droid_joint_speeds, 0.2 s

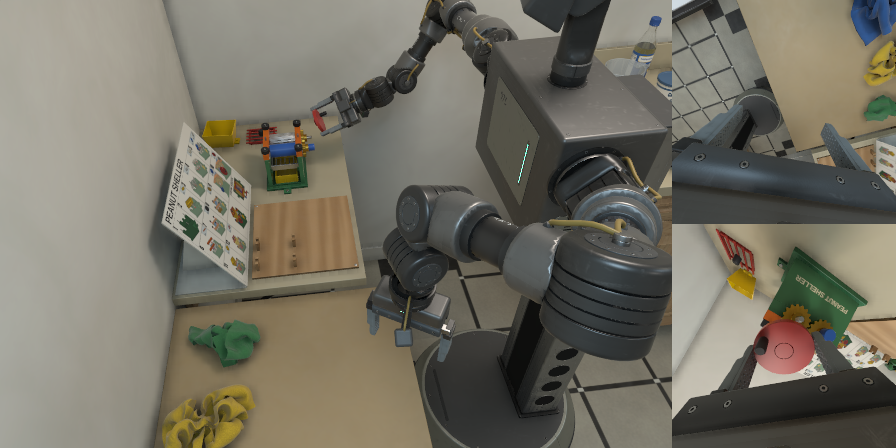R joints 46 89 -101 105 32 -14 38, 490 -586 154, 92 -1 -39, -27 72 -64, 75. L joints 137 49 -130 132 -69 19 -136, 400 340 313, 1 0 -100, 84 -54 1, 110. Torso joints 845. Base. Camera 526 805 1059, -3 -71 -70, -99 10 -6

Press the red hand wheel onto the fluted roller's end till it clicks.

[-0.61, -0.61, -0.27, -0.62, 1.96, 0.29, -0.28, 0.41, 0.01, 0.00, 0.00, 0.01, 0.00, 0.00, 0.01, 0.00, 0.000, 0.000, 0.000, 0.00]
